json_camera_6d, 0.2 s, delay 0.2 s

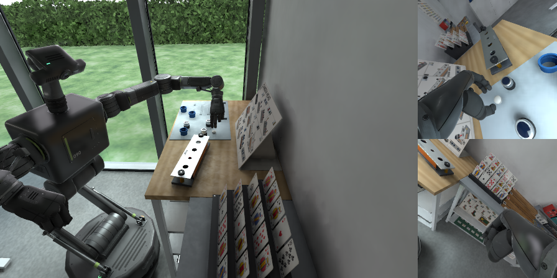R -387 222 567, 2 83 55, 100 -2 -1, 0, tips 21 44 80, 17 48 125, 6 43 74, -10 40 66, -22 39 59. L 30 -85 1188, 2 83 55, 6 -55 83, 34, tips 15 -22 124, 24 -71 126, 6 -71 125, -10 -40 66, -21 -39 60. Base. Camera 654, -3 -83 -55
{"right": {"position": [-0.387, 0.222, 0.567], "rotation": [0.002, -0.553, 0.833, 1.000, -0.018, -0.014], "gripper": 0.000, "thumb": [0.021, 0.044, 0.080], "index": [0.017, 0.048, 0.125], "middle": [0.006, 0.043, 0.074], "ring": [-0.010, 0.040, 0.066], "little": [-0.022, 0.039, 0.059]}, "left": {"position": [0.030, -0.085, 1.188], "rotation": [-0.998, -0.015, 0.066, 0.064, -0.554, 0.830], "gripper": 0.034, "thumb": [0.015, -0.022, 0.124], "index": [0.024, -0.071, 0.126], "middle": [0.006, -0.071, 0.125], "ring": [-0.010, -0.040, 0.066], "little": [-0.021, -0.039, 0.060]}, "base": [0.000, 0.000, 0.000]}

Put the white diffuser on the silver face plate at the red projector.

{"right": {"position": [-0.387, 0.222, 0.567], "rotation": [0.002, -0.554, 0.832, 1.000, -0.018, -0.014], "gripper": 0.000, "thumb": [0.021, 0.044, 0.080], "index": [0.017, 0.048, 0.125], "middle": [0.006, 0.043, 0.075], "ring": [-0.010, 0.040, 0.066], "little": [-0.022, 0.039, 0.059]}, "left": {"position": [0.029, -0.054, 1.207], "rotation": [-0.998, -0.016, 0.066, 0.064, -0.554, 0.830], "gripper": 0.034, "thumb": [0.016, -0.022, 0.124], "index": [0.024, -0.071, 0.126], "middle": [0.006, -0.071, 0.125], "ring": [-0.010, -0.041, 0.065], "little": [-0.021, -0.039, 0.060]}, "base": [0.000, 0.000, 0.000]}
